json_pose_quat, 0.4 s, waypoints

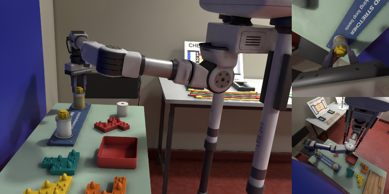R 692 -371 102, 0 0 -100, 81 58 0, 39. Base. Camera 723 830 477, -26 -91 -32, -96 26 5
{"arm": {"position": [0.692, -0.371, 0.102], "rotation": [0.000, 0.458, 0.889, -0.003], "gripper": 0.039}, "base": [0.000, 0.000, 0.000]}

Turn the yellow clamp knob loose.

{"arm": {"position": [0.692, -0.371, 0.103], "rotation": [0.001, 0.446, 0.895, -0.002], "gripper": 0.000}}
